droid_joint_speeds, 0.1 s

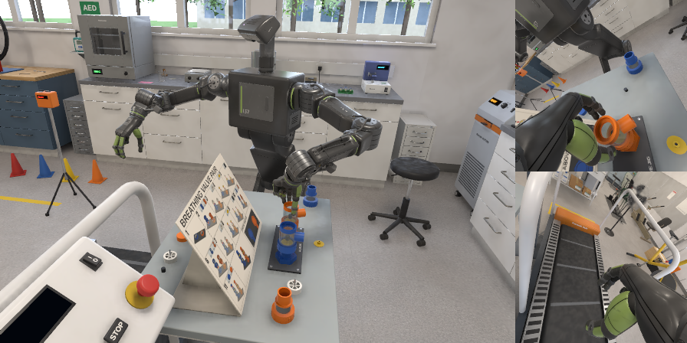R joints 21 68 -14 120 -128 78 -137, 455 -364 180, 1 3 -100, 99 -15 1, 64, tips 15 7 124, 24 86 126, 6 86 125, -10 41 66, -22 39 59. L joints 76 57 -83 82 117 -99 -111, 408 311 128, -1 0 -100, 74 68 -1, 57, tips 15 -11 125, 24 -82 126, 6 -83 126, -10 -40 65, -21 -39 58. Torso joints 459. Base. Camera 1289 674 692, -79 -44 -43, -50 87 3

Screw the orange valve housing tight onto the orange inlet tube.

[0.00, 0.00, 0.00, -0.01, 0.00, -0.01, 0.00, 0.34, 0.000, 0.000, 0.000, 0.000, 0.000, 0.000, 0.000, 0.000, 0.000, 0.000, 0.000, 0.000, 0.000, 0.000, 0.000, -0.17, 0.47, 0.17, 0.40, 0.11, 0.83, 1.02, 0.41, 0.000, 0.000, 0.000, 0.000, 0.000, 0.000, 0.000, 0.000, 0.000, 0.000, 0.000, 0.000, 0.000, 0.000, 0.000, 0.001, 0.000, 0.000, 0.00]
